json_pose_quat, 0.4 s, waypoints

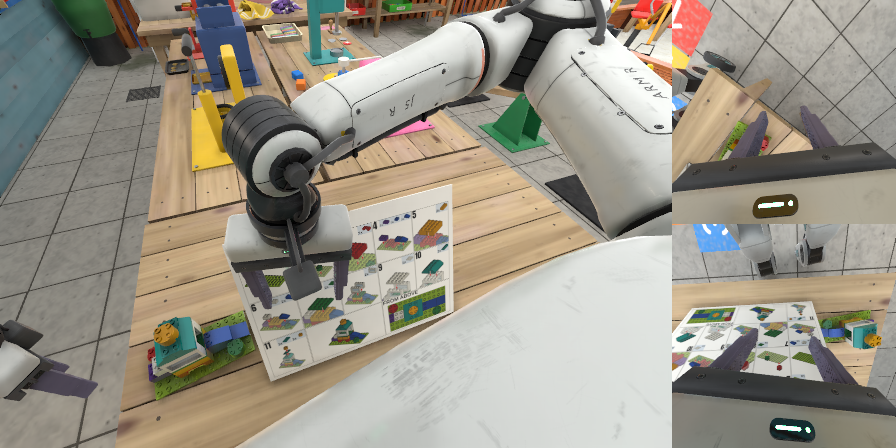R 320 -80 228, 1 0 -100, 36 93 0, 96. L 440 320 77, 0 0 -100, 77 63 0, 62. Base. Head -29 50. Camera 137 -37 610, 56 -31 -77, -48 -88 0
{"right": {"position": [0.320, -0.080, 0.228], "rotation": [0.003, 0.182, 0.983, 0.001], "gripper": 0.096}, "left": {"position": [0.440, 0.320, 0.077], "rotation": [0.000, -0.429, -0.903, -0.001], "gripper": 0.062}, "base": [0.000, 0.000, 0.000], "head": [-0.502, 0.876]}

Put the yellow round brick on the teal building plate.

{"done": true}
